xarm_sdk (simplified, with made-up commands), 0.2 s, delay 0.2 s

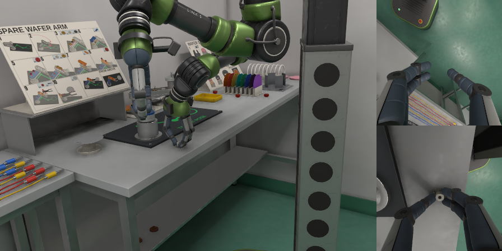R 311 76 15, 0 0 -100, -96 27 0, 10, tips 0 -15 146, 12 13 147, -12 12 147. L 262 461 229, 0 -1 -100, -37 93 -1, 31, tips 0 25 145, 12 -24 146, -12 -24 146. Base. Camera -12 1098 403, 26 -92 -30, -97 -25 -6
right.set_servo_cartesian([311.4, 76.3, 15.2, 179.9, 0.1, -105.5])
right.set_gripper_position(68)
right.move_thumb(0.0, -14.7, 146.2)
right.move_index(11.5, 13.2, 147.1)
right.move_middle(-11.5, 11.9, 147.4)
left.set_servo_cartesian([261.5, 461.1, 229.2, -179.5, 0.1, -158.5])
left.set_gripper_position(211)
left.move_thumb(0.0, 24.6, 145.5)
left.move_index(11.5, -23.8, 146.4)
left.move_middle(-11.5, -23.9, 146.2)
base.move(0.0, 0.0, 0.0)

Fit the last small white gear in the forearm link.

right.set_servo_cartesian([312.6, 74.8, 34.0, 179.9, 0.0, -105.5])
right.set_gripper_position(0)
right.move_thumb(0.0, -7.0, 142.7)
right.move_index(11.5, 8.5, 144.8)
right.move_middle(-11.5, 7.2, 144.8)
left.set_servo_cartesian([261.7, 461.2, 229.1, -179.5, 0.1, -158.5])
left.set_gripper_position(209)
left.move_thumb(0.0, 24.8, 145.5)
left.move_index(11.5, -24.2, 146.3)
left.move_middle(-11.5, -24.6, 146.1)
base.move(0.0, 0.1, 0.0)
